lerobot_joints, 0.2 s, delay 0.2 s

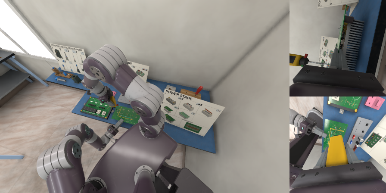R joints -11 11 31 98 -10 50 149, 382 -158 257, -15 -17 -97, 76 -65 0, 46. L joints -22 71 54 66 -63 -96 79, 302 -126 72, 8 -100 1, 0 -1 -100, 2. Torso joints 769. Base. Head -49 57. Camera -12 -53 851, 35 -41 -84, -75 -66 0
{"right_j1.pos": -11.1, "right_j2.pos": 11.1, "right_j3.pos": 31.3, "right_j4.pos": 98.4, "right_j5.pos": -10.5, "right_j6.pos": 50.4, "right_j7.pos": 149.2, "right_grip.pos": 49, "left_j1.pos": -22.4, "left_j2.pos": 71.3, "left_j3.pos": 53.8, "left_j4.pos": 66.3, "left_j5.pos": -63.4, "left_j6.pos": -95.5, "left_j7.pos": 79.5, "left_grip.pos": 2, "t1.pos": 769.2, "forward.pos": 0.0, "left.pos": 0.0, "turn_left.pos": 0.0, "pan.pos": -48.8, "tilt.pos": 57.3}

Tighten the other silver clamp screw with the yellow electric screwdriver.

{"right_j1.pos": -11.4, "right_j2.pos": 12.6, "right_j3.pos": 32.5, "right_j4.pos": 98.1, "right_j5.pos": -10.8, "right_j6.pos": 48.0, "right_j7.pos": 150.1, "right_grip.pos": 39, "left_j1.pos": -22.3, "left_j2.pos": 71.5, "left_j3.pos": 53.7, "left_j4.pos": 66.1, "left_j5.pos": -63.6, "left_j6.pos": -95.4, "left_j7.pos": 79.4, "left_grip.pos": 0, "t1.pos": 769.2, "forward.pos": 0.0, "left.pos": 0.0, "turn_left.pos": 0.0, "pan.pos": -48.7, "tilt.pos": 57.3}
